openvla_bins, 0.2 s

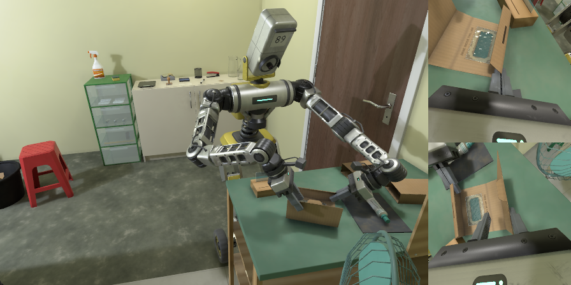R 269 188 863, 58 78 22, -30 46 -84, 42. L 429 197 973, -68 53 50, 30 -42 85, 1. Base. Camera 638, -4 -90 -44

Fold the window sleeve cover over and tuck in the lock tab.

127 131 124 131 128 127 37 128 128 128 128 128 128 0 128 128 128
